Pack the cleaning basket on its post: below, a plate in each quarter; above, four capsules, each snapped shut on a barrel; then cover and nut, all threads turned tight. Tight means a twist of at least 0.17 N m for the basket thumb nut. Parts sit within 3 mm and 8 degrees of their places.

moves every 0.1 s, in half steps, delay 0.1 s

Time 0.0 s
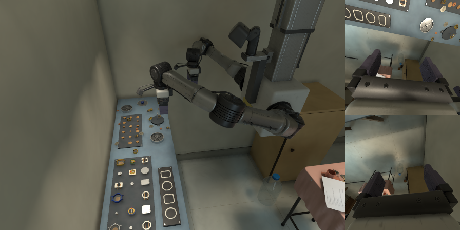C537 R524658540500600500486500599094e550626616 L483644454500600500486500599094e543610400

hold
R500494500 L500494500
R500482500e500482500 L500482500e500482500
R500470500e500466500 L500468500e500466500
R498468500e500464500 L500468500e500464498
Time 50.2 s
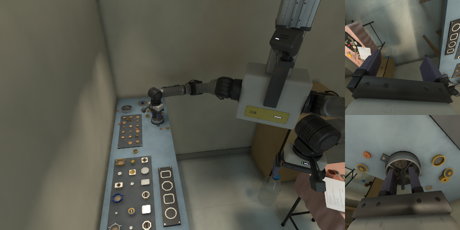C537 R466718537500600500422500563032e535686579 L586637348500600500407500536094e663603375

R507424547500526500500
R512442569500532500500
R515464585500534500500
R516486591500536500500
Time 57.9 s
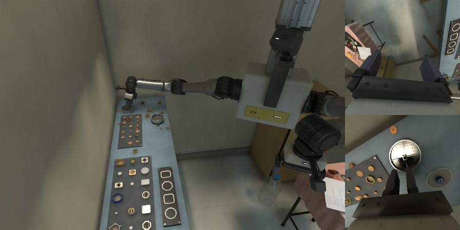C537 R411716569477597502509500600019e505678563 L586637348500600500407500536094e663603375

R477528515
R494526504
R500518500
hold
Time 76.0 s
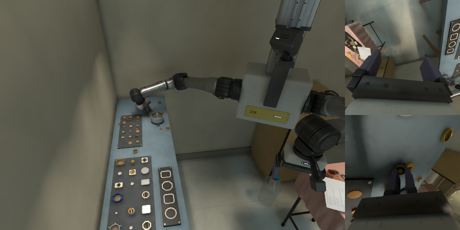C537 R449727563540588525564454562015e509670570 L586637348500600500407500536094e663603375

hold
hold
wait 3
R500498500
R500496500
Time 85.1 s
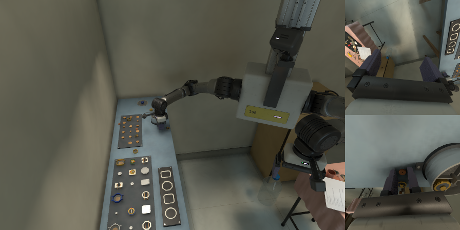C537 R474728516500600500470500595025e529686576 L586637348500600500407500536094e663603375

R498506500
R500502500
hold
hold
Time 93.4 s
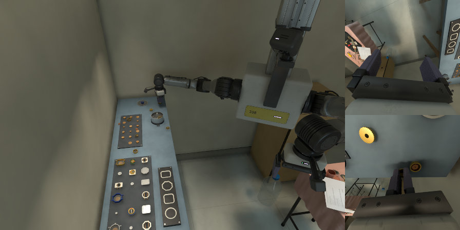C537 R469722588501600500470500595009e550686583 L586637348500600500407500536094e663603375

R494500528
R497500510
R500502504
hold
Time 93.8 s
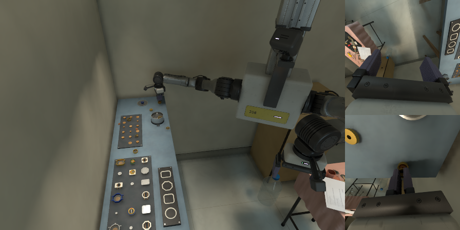C537 R468722594500600500470500595009e548683584 L586637348500600500407500536094e663603375

hold
hold
R500510500
R500520500
R502522500
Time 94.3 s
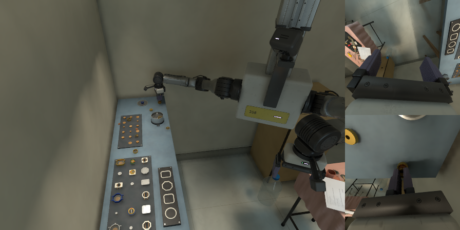C537 R468722594500600500470500595009e548684584 L586637348500600500407500536094e663603375

R500518500
R500516500
R500516500
R500518500
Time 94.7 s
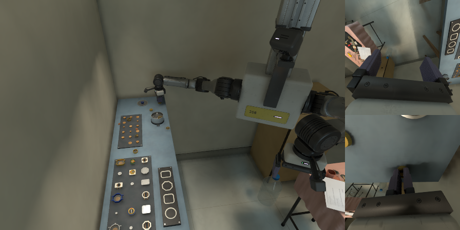C537 R468727594500600500470500595009e548685583 L586637348500600500407500536094e663603375

R502526500e499518490
R502528500e499522488
R502530498e499524488
Re497520490
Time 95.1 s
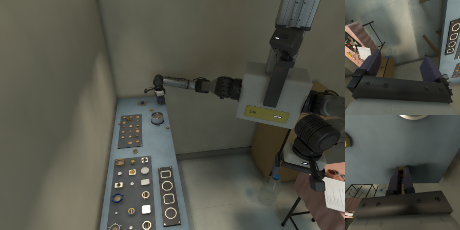C537 R467727595500600500470500595009e548688582 L586637348500600500407500536094e663603375

R504530498
hold
R504530498
R504528498
R504512498
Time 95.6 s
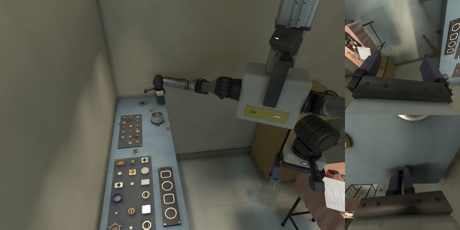C537 R467727595500600500470500595009e548688581 L586637348500600500407500536094e663603375

R504496498
R504484498
R502470498
R498446498500498500500
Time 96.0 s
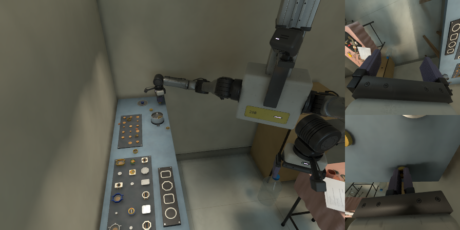C537 R468725594500600500470500595009e548688582 L587637348500600500407500536094e663603375

R497426490500496500500
R496418462500490500500
R494424431500482500500
R492448407500474500500
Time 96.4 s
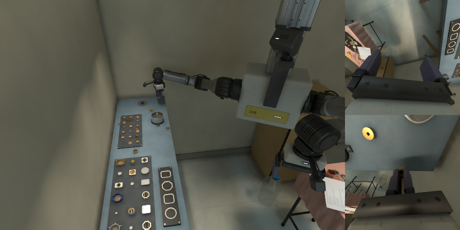C537 R467709589500600500465500594009e547682584 L586637348500600500407500536094e663603375

R489472395500470500500
R491490389498468500500
R491498387498468500500
R491502389500468498500
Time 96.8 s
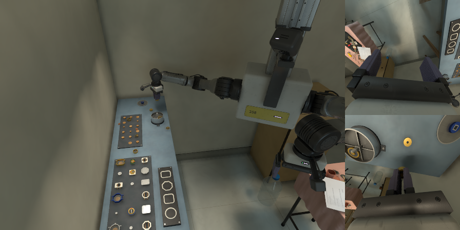C537 R465704566500600500445500583009e542682583 L586637348500600500407500536094e663603375

R489502389500468498500
R489502391498470500500
R491506397498472500500
R495522422498478500500
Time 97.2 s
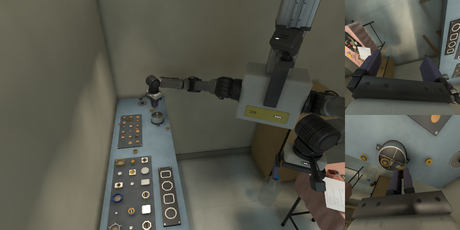C537 R463704542500600500427500568009e533683579 L586637348500600500407500536094e663603375

R497538450500486500500
R499540478500492500500
R498532494
R500518502
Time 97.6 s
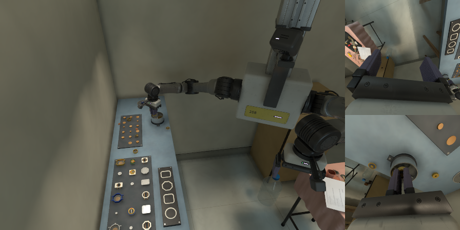C537 R462712532500600501420500561009e528685576 L586637348500600500407500536094e663603375

hold
R500500500
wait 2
R504512502
R506524506
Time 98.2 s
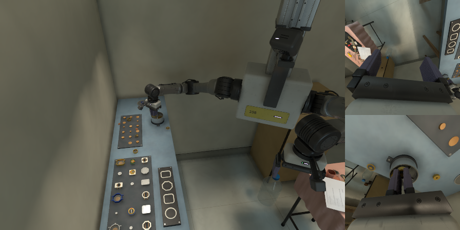C537 R462713532500600500420500561009e529686576 L586637348500600500407500536094e663603375

R506526506
R504520502500500500503
R500512500
hold
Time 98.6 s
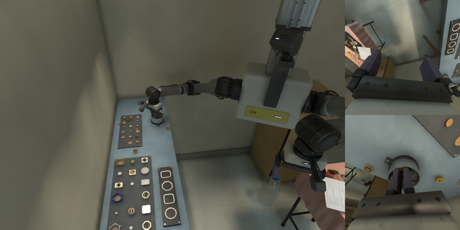C537 R463718533500600500420500561009e531687576 L586637348500600500407500536094e663603375

R500502500
hold
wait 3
R498490496
R491482489500500500512
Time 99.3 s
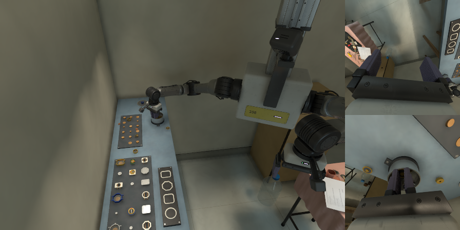C537 R463718533500600500420500560012e531688576 L586637348500600500407500536094e663603375

R471484478
R452492467
R431496453
R417500445
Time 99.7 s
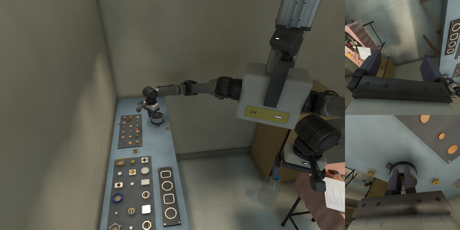C537 R457715529500600500420500560012e524686573 L586637348500600500407500536094e663603375

R412500440
R417502445
R435516456
R456530471
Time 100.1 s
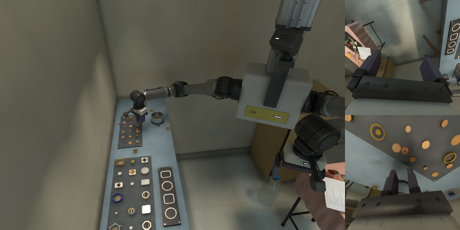C537 R437716516501600500420500560024e503681559 L586637348500600500407500536094e663603375

R479534487
R494530496
R502518500
R502508502
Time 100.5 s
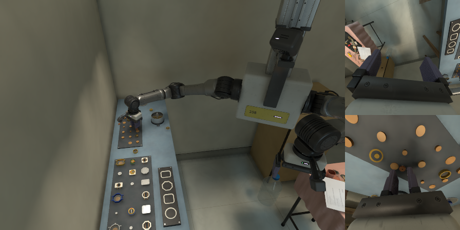C537 R433722513500600500420500560024e501681557 L586637348500600500407500536094e663603375

hold
hold
hold
R500512500
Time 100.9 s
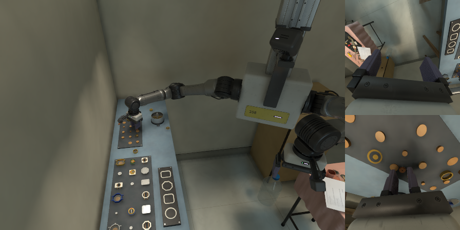C537 R433723513500600500420500560024e502682557 L586637348500600500407500536094e663603375

R500524500
R500526500
R500520500500500500489
R500512500
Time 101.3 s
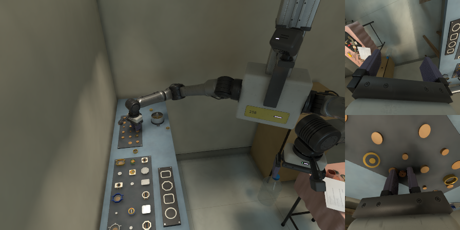C537 R433727513500600500420500561024e502683557 L586637348500600500407500536094e663603375

hold
hold
hold
hold
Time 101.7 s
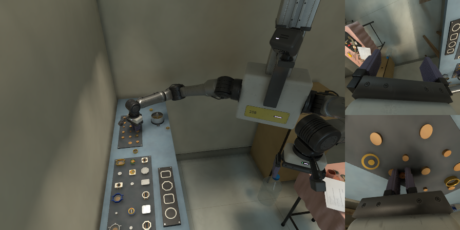C537 R433728513500600500420500561015e502684557 L586637348500600500407500536094e663603375

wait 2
R500488500
R500474496
R501466480
R505464456
